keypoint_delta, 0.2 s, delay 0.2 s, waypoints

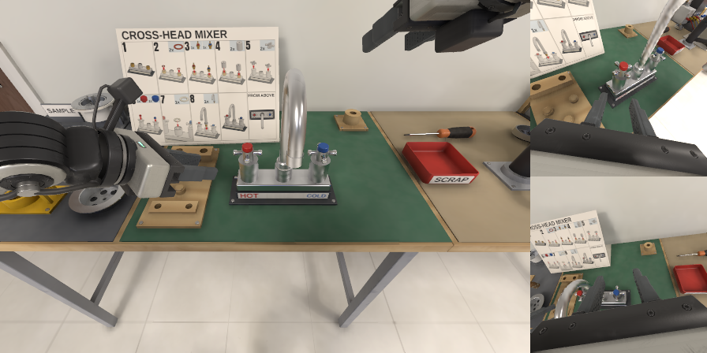R 163 76 331, -14 58 80, 99 1 16, 50. L -110 257 292, 57 59 57, 71 0 -71, 40. Base. Head -1 44. Camera 398, 0 69 72, 100 0 0

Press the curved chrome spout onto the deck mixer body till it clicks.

R531505510499500496489499499 L500500500500500500501500500 B500500499
